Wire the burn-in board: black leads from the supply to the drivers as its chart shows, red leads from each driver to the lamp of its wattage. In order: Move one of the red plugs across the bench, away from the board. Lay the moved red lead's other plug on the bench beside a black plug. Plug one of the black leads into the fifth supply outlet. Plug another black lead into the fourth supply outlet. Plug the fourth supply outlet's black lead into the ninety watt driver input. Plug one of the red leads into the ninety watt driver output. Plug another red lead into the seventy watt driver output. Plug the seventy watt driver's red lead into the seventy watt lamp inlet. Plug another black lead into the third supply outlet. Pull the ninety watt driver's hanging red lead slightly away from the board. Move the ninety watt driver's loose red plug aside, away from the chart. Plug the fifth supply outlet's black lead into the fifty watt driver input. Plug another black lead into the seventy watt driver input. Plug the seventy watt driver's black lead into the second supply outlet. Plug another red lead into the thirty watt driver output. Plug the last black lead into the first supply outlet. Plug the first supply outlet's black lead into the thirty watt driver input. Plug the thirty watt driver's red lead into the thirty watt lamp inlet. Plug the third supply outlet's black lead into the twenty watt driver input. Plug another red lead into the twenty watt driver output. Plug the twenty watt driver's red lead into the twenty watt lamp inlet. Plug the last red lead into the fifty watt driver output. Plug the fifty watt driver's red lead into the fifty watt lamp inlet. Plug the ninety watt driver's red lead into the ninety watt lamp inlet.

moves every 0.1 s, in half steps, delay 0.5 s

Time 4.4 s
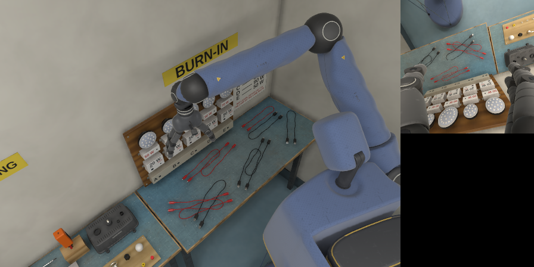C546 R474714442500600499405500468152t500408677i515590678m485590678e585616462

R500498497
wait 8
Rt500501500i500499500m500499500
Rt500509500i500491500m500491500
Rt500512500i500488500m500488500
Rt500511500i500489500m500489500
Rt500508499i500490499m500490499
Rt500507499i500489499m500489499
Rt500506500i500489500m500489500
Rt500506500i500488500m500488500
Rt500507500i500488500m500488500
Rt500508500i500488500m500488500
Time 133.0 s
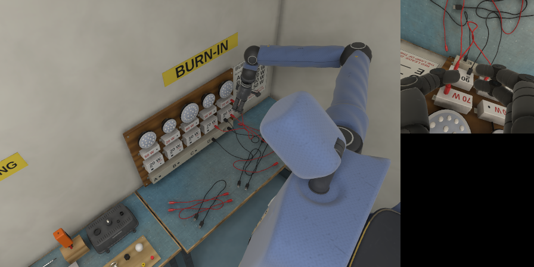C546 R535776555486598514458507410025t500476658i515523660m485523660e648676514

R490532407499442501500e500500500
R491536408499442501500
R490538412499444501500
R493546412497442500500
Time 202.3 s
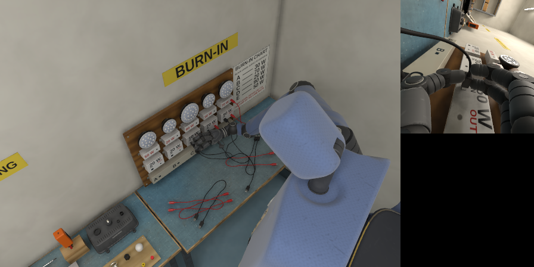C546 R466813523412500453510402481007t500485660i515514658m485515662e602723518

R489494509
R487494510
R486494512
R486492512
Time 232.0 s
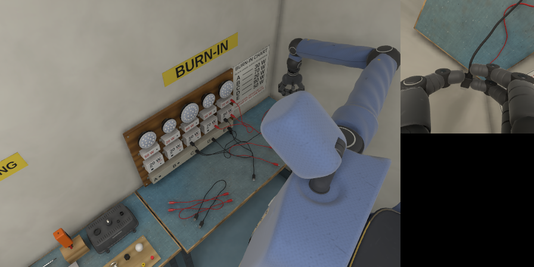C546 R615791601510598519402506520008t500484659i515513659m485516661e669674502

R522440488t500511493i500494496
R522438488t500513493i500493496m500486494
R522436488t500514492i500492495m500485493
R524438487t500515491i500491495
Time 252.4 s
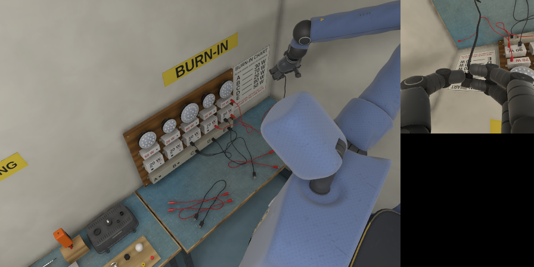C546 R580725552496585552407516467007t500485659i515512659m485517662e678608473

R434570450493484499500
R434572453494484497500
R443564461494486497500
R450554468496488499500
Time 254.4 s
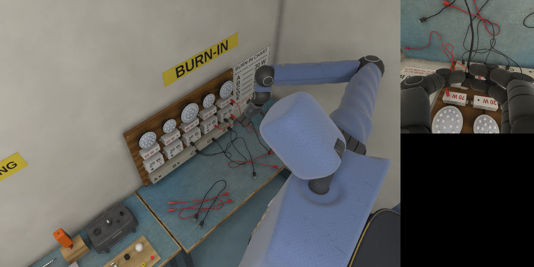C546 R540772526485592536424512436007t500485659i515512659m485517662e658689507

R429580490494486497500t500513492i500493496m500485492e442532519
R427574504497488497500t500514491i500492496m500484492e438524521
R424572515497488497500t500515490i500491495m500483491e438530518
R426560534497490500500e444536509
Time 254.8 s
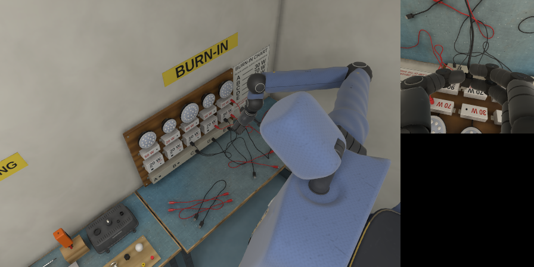C546 R531783523484593532428512431007t500485659i515512659m485517662e649699511

R427552547497490500500e448542505
R437536553499492499500
R447526552
R458518546
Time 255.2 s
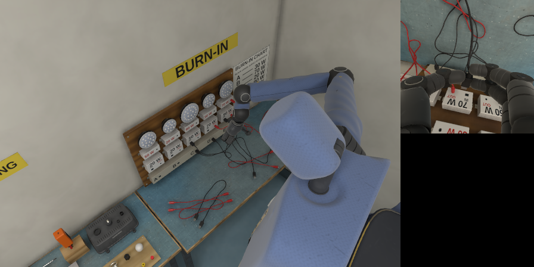C546 R516800524484595528435511425007t500485659i515512659m485517662e634706516

R468512536
R476508524
R486504514501500501500i500492496
R493500507t500511493i500495497m500486493
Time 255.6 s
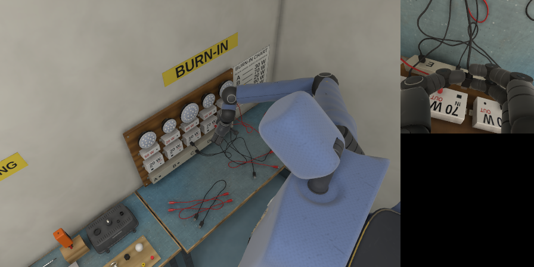C546 R502810535484596524440510421006t500485659i515511659m485517662e622714517

hold
hold
hold
hold
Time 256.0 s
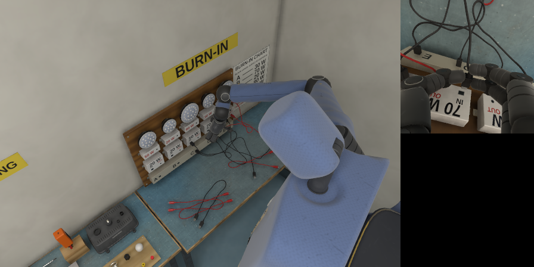C546 R497813541484596525440510421006t500485659i515511659m485517662e617717517

hold
R494494503500498500500
R489494506499498499500
R486494509
R489496509
R493498507
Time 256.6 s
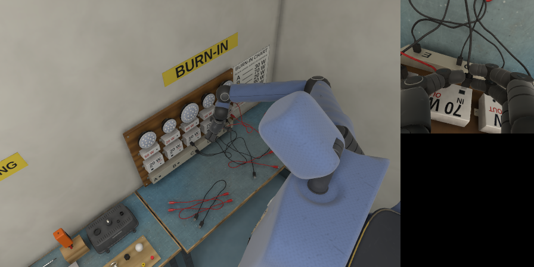C546 R496813542484595525440510421007t500485659i515512659m485517662e617717517

R496500504
R497500503
R494498503
R494496503
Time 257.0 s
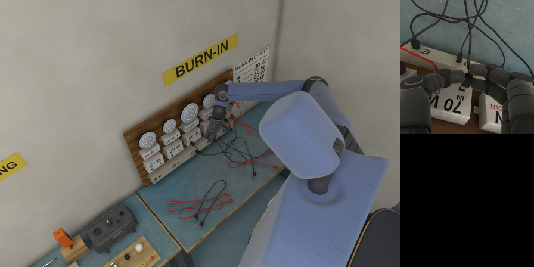C546 R494812544484596524440510420007t500485659i515512659m485517662e614718518

R494496503t500512493
R493496502t500513492i500493496m500485493
Rt500515491i500492496m500484492
Rt500515490i500491495m500483491
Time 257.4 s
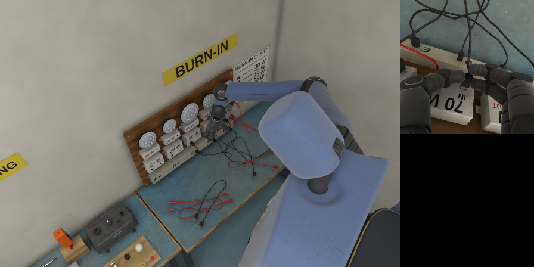C546 R493813545484596524440510420007t500485659i515512659m485516662e613718518

hold
hold
R493496502
R492494506
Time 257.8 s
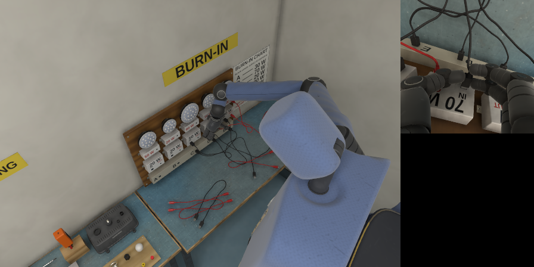C546 R493813546484596524440510420007t500485659i515512659m485517662e613719518

R490494507
R487494507
R486494509
R486494512
R486494512
R490494504
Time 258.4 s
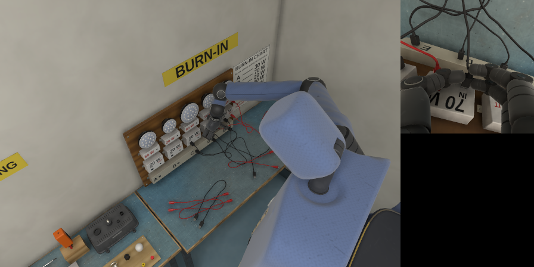C546 R492813547484596524440510420007t500485659i515511659m485517662e612719518

R494494500
R499494496
R500494494
R501494493
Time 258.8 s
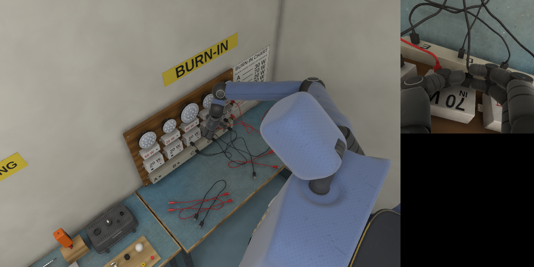C546 R491813548484596524440510420007t500485659i515512659m485517662e611719518

hold
hold
hold
hold
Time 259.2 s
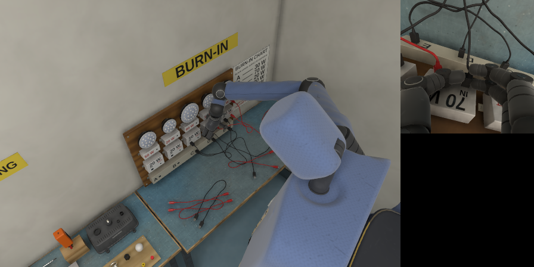C546 R491813548484596524440510420007t500485659i515511659m485516662e612719518

hold
hold
hold
Rt500513491i500494496m500485492
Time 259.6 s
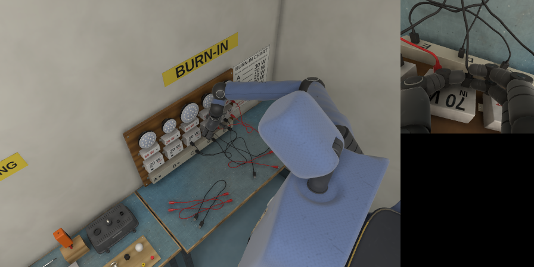C546 R491813547484596524440510420007t500485659i515511659m485516662e612719518

Rt500505496i500501499m500494496
Rt500494500i500508501m500503498
Rt500491501i500510501m500507498
Rt500491501i500510501m500508499
Rt500495499i500506501m500505500
Ri500502500
Rt500500499
R503494494
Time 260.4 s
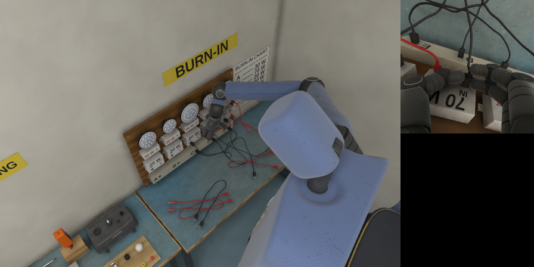C546 R491813547484596524440510420016t500480659i515518659m485518660e612719518

R508490489
R515480479
R525472468
R533462460500502500500e531466505
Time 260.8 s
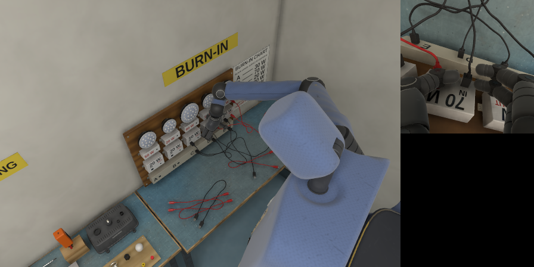C546 R491813547484596524440510420026t500475658i515523660m485523660e612719518

R542456454500506500500e537442511
R553456451500510500500e540430511
R567466456499514499500e550442503
R586474463496520499500
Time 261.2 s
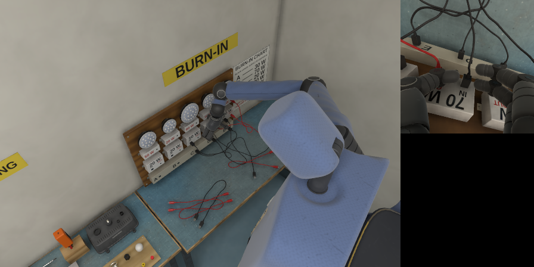C546 R493810544484596524440510420025t500475659i515523660m485523660e615717518

R604480467496526499500
R615486470496530499500
R617490474496534499500
R616496484496536499500
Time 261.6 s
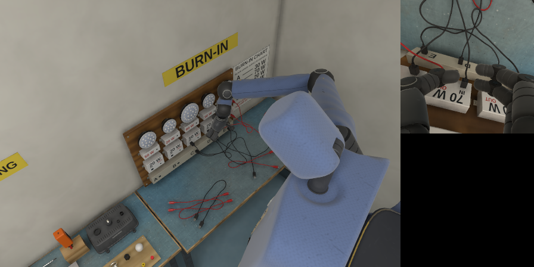C546 R503803535485595526436510424025t500475659i515523660m485523660e624705519

R612502497496536499500
R609510511497538500500
R608516524497538500500
R604520536497540500500
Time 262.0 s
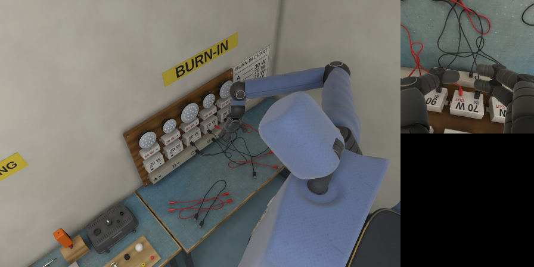C546 R525799529490596526423509437025t500475659i515523660m485523660e640696516

R598526548497540500500
R593530556497540500500
R587534565497540500500
R583536566497540500500
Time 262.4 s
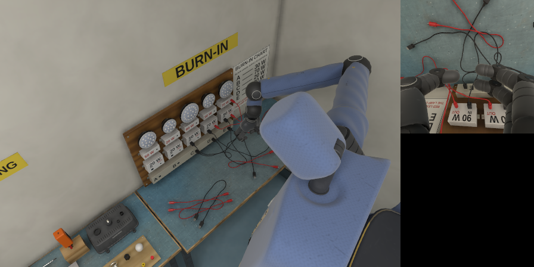C546 R548801530496596526409508459025t500475659i515523660m485523660e655686510

R580540569499538501500
R578544572499536501500
R575550572499534501500
R566556567499532501500
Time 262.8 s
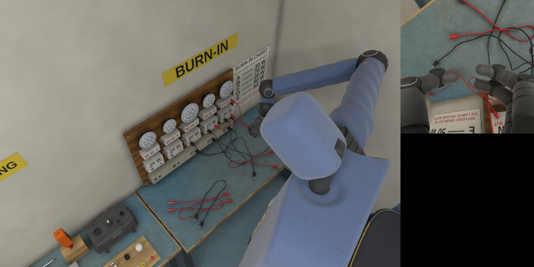C546 R568807540504597524401507487025t500475659i515523660m485523660e663679506

R553562560501528501500
R538568547501522501500
R522572532501516501500
R509564522503512500500
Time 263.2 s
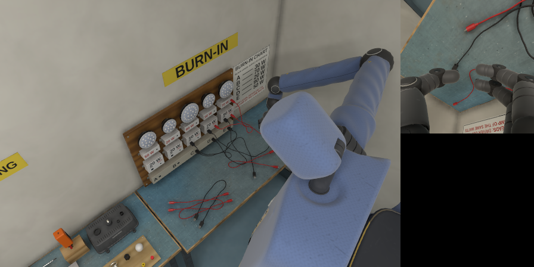C546 R585817556509598519401506514025t500475659i515523660m485523660e664679505

R499554513503508500500
R494540506
R494526500500502500500
R499512499
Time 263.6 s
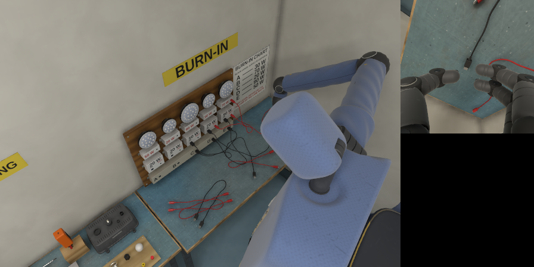C546 R596833569512598516406506533025t500475659i515523660m485523660e661685507

hold
hold
hold
hold
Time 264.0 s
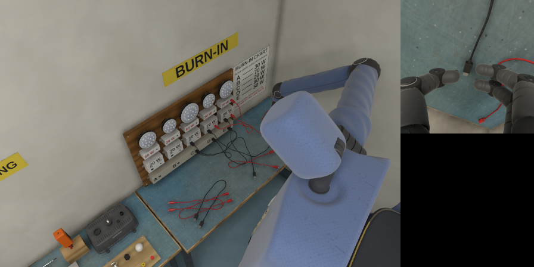C546 R595842571512598516407506537025t500475659i515523660m485523660e657692508

R499496499
hold
R499496499
hold
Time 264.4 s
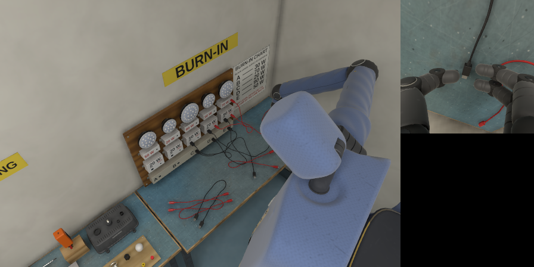C546 R595843571512598516407506537025t500475659i515523660m485523660e656693508

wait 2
R503516494503502500500
R504534493
R503538491501502499500
R501528496
R499522496e485516505
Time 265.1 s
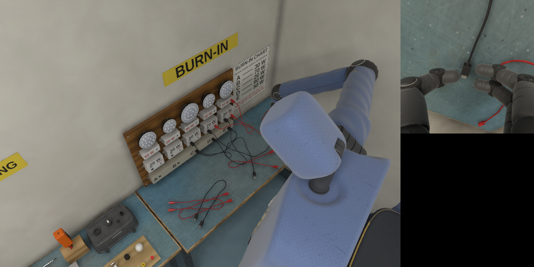C546 R595843571512598516407506537025t500475659i515523660m485523660e656693508

R501516496
Ri500501503
Ri500502504
R504510496i500502505
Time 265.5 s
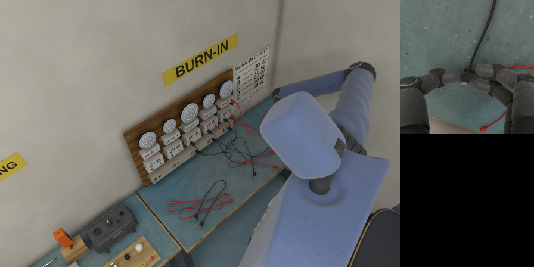C546 R595850571513598517408506539025t500475659i515523660m485523660e654697509

Ri500503506
Rt500504500i500501505m500496500
Rt500505500i500499504m500495500
R506510494t500505500
